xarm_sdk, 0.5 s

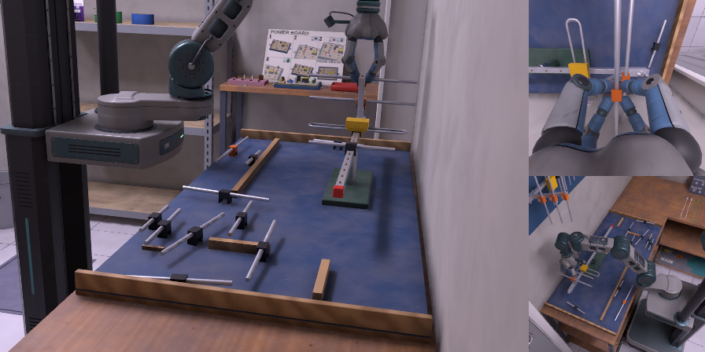R 640 188 249, 0 0 -100, 70 71 0, 24, tips 0 -22 157, 21 0 157, 0 21 157, -22 0 157. Base. Camera 696 -1388 445, -18 94 -29, 98 20 3
arm.set_servo_cartesian([639.9, 188.0, 249.2, -180.0, -0.1, 135.3])
arm.set_gripper_position(127)
arm.move_thumb(0.0, -21.9, 156.8)
arm.move_index(21.4, 0.0, 156.6)
arm.move_middle(0.0, 21.0, 157.2)
arm.move_ring(-22.0, 0.0, 156.7)
base.move(0.0, 0.0, 0.0)

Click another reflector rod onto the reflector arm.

arm.set_servo_cartesian([641.4, 182.0, 244.0, -180.1, -0.1, 135.2])
arm.set_gripper_position(50)
arm.move_thumb(0.0, -15.2, 153.6)
arm.move_index(11.4, 0.0, 151.8)
arm.move_middle(0.0, 9.3, 152.1)
arm.move_ring(-11.2, 0.0, 151.9)
